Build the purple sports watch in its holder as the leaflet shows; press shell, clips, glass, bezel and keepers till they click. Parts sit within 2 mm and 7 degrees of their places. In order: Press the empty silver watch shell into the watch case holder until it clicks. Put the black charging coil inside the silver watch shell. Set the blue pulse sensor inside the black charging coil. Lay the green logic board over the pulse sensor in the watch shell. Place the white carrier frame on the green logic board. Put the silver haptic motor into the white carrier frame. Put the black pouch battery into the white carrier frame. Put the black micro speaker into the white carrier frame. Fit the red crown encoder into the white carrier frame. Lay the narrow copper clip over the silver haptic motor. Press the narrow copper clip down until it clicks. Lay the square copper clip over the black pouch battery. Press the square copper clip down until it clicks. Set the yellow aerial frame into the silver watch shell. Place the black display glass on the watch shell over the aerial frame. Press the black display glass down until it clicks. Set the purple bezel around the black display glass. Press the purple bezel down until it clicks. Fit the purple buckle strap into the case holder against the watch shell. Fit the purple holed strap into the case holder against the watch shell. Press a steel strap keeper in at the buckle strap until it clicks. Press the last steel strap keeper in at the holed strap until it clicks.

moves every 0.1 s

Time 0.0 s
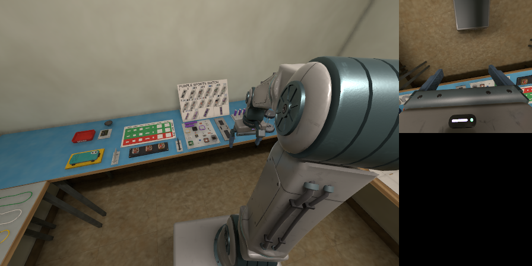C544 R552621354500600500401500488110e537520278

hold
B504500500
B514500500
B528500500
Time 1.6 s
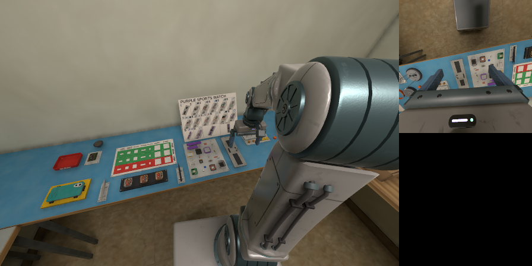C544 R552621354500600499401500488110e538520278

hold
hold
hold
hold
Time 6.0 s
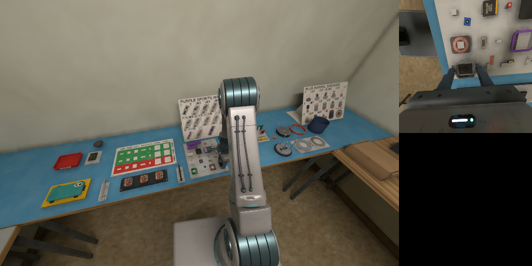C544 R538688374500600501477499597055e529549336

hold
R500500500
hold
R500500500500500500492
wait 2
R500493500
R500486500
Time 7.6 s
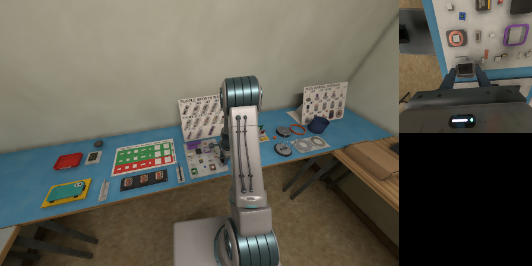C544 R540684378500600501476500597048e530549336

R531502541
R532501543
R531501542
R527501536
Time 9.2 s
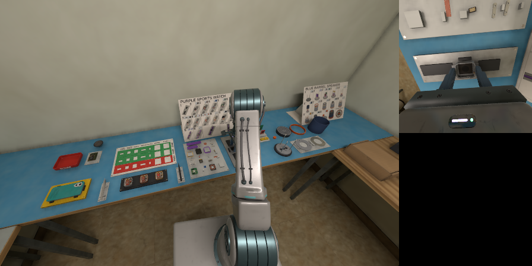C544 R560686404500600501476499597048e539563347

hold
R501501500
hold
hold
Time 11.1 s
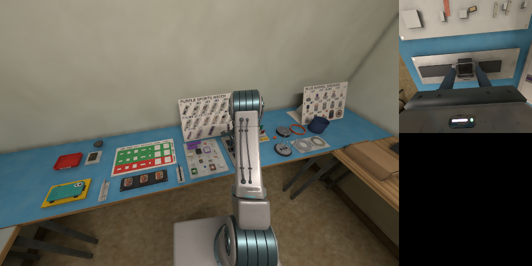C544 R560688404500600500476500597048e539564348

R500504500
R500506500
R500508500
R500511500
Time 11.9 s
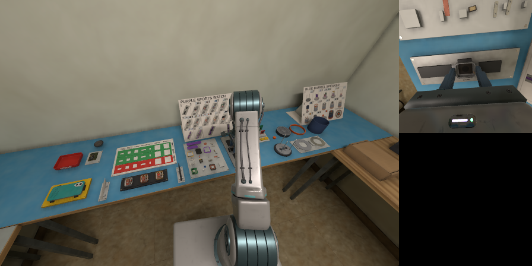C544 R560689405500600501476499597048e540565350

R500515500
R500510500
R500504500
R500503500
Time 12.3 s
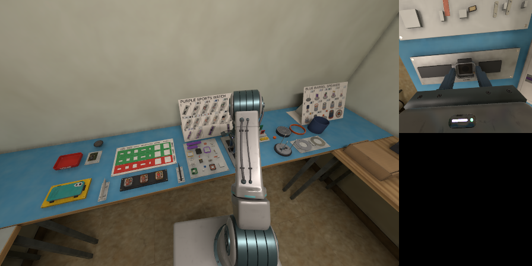C544 R560689404500600501476499597048e540564349

hold
hold
R500501500
R500499500
R500498500
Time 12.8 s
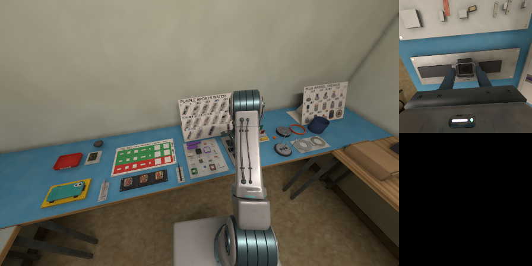C544 R560689404500600500476499597048e540564348

hold
hold
R500498500499500499510
R500498500499500499505
hold
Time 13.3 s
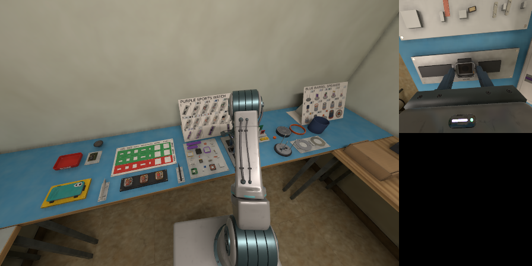C544 R560688404500600500476500597053e539564348

hold
R500497499
R500491499
R500489500
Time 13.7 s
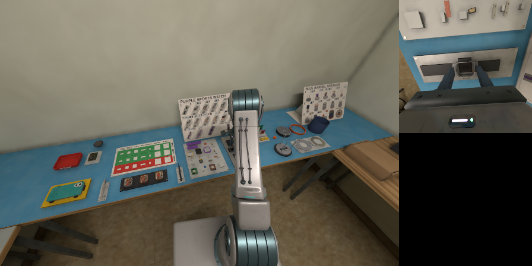C544 R560686404501600500476500597053e539563347

R500493500
hold
hold
R488501488500500500497
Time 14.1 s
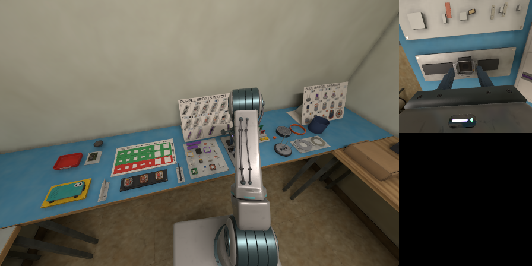C544 R559685404501600500476501597053e538562347

R475502476
R465502467
R463503464
R462504463
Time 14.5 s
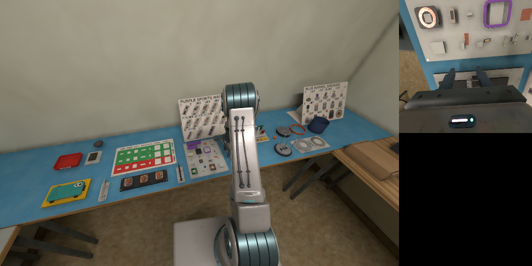C544 R546686390501600500476500597050e532556342

R461503463
R461502463
R462503463500500501500
R465503466
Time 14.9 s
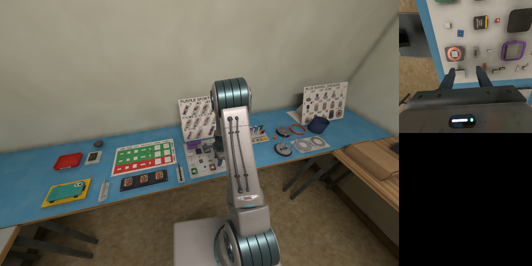C544 R532687377500600500476500597050e523550336

R470502470
R481501482
R492501493
hold
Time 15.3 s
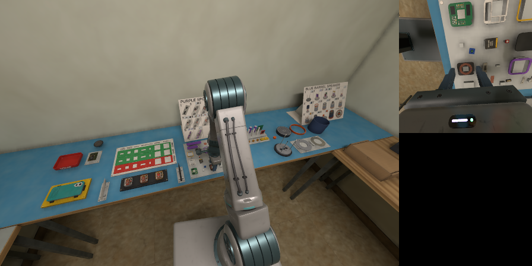C544 R523687369500600500476500597050e519548333

hold
R500504500
R501508500
R501508501
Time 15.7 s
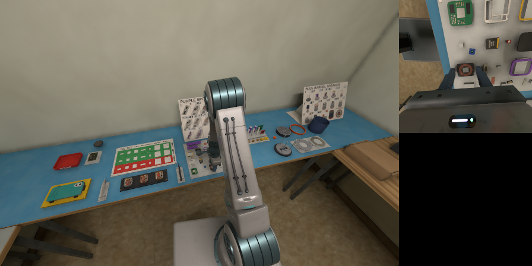C544 R523689369500600500476500597050e519549334

R500505500
R500502500
hold
R501500500500500500490
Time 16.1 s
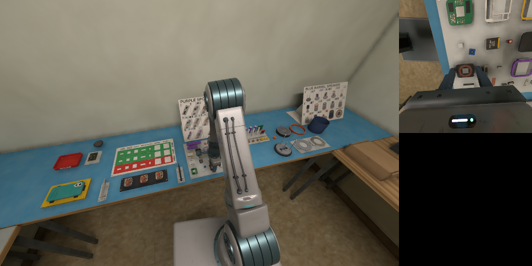C544 R523690369500600500476500597047e519550335

hold
R500500500
hold
R500500500500500500497
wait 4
R500493500
R500488500
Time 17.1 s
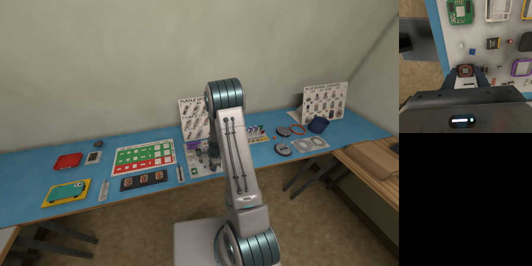C544 R524690369500600500476500597043e519550335

R500489500
hold
hold
hold
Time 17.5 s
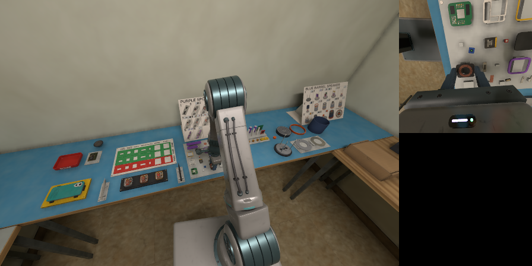C544 R524687369500600500476500597043e519548333

R513500512
R526499525
R537499535
R539499537
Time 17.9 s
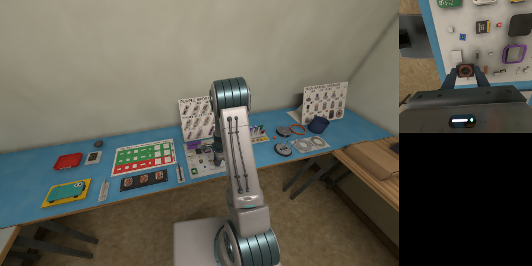C544 R530687376500600500476500597043e524550336

R540499538
R541499538
R541499539
R539499538
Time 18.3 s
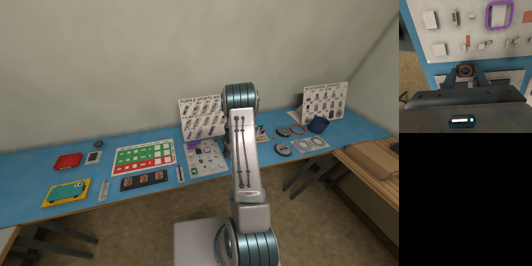C544 R549686393500600499476500597043e533557343

R533500532
R526501524
R515503514
R506504506
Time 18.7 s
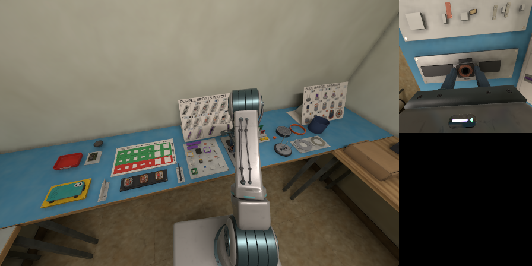C544 R560687404500600500476500597043e539563348

hold
hold
hold
hold
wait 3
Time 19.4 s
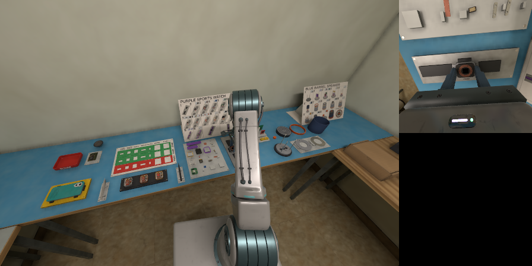C544 R560688404500600500476500597043e539564348

R500500500500500500510
R500500500500500500504
R500497500
R500492500
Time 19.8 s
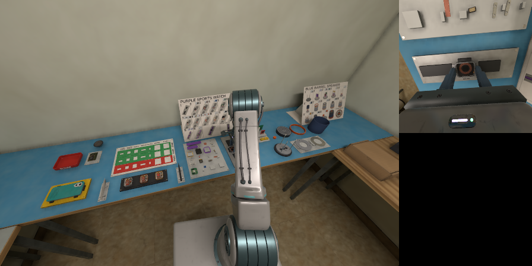C544 R560687404500600500476500597047e539564348

R500490500
hold
hold
R500500500
hold
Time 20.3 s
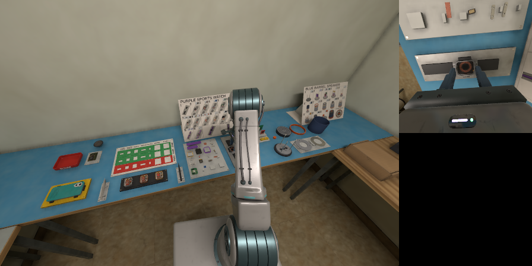C544 R560685404500600500476500597047e539562347

R493500495500501500472
R480501487500503500500
R467502478500504500500
R461502473500505500500
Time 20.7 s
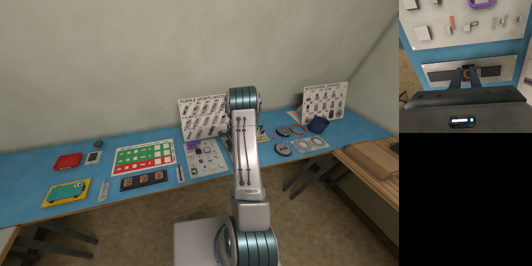C544 R553685399500600500479500598019e534559345

R459502472500505500500
R458502472500505500500
R457502471500505500500
R458502471500505500500
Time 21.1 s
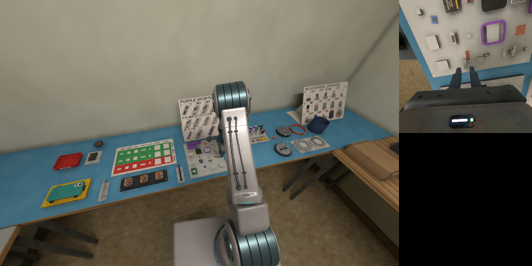C544 R538686389500600500485500599019e524554340

R459502471500504500500
R458503471499504500500
R460502473499505500500
R463502475500505500500
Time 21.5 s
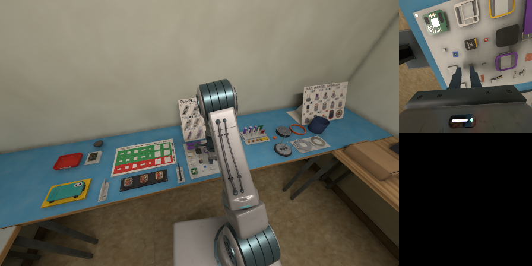C544 R521687377500600500492500600019e512551334

R473501481500504500500
hold
R497500499
R501500501
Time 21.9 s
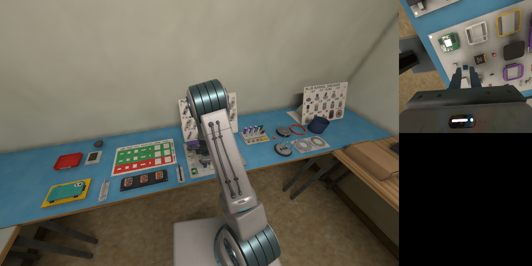C544 R512687371501600500496500600019e508550331

hold
R500502500
R500507500
R500510500
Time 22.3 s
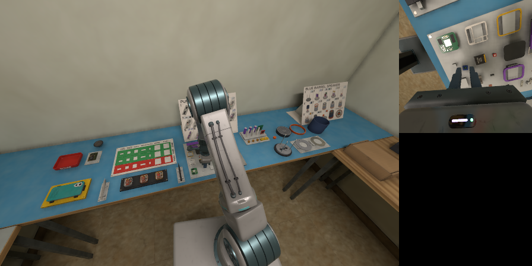C544 R512688371501600500496500600019e508551332

R500511500
R500510500
R501507500
R501503500500501500500
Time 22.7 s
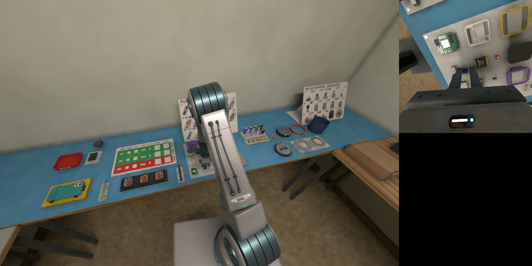C544 R512692371501600500496500600019e508553335

hold
hold
R500501500500500500497
hold
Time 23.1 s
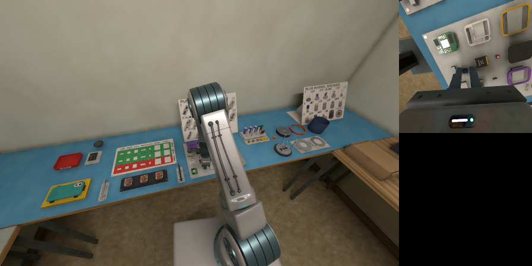C544 R512692371501600500497500600019e508553335

R500501500500500500497
hold
R500501500500500500497
hold
hold
R500501500500500500496
R500501500500500500509
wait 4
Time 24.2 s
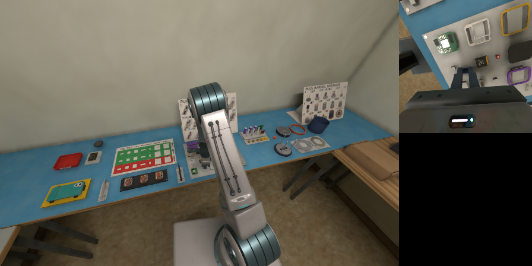C544 R512692371501600500497500600014e508553335

R500491500
R500482500
R500484500
hold
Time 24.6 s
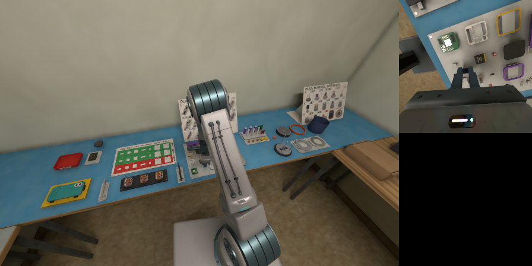C544 R512687371501600500497500600014e508550332

hold
hold
R514499509501498500500
R528498519501496500500
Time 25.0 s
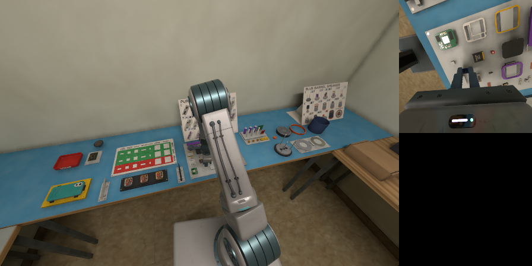C544 R516687374501600501495499600014e509550332

R540498527500495500500e530505515
R542499529500495500500
R543499529500495500500
R543499529500495500500
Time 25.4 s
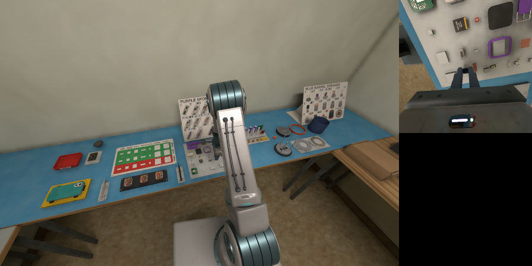C544 R532687385500600500488500599014e521553338

R544498530500495500500
R544499530500495500500
R544499530500495500500
R542500528500495500500
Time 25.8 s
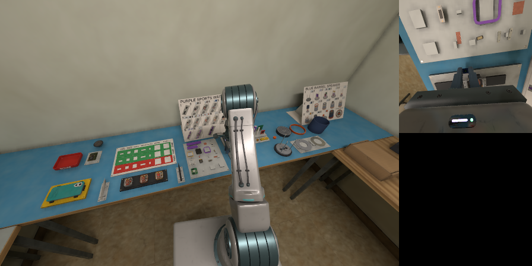C544 R550686398500600500481500598014e532558344

R536500524501495500500
R528501519501495500500
R515504511
R505507504
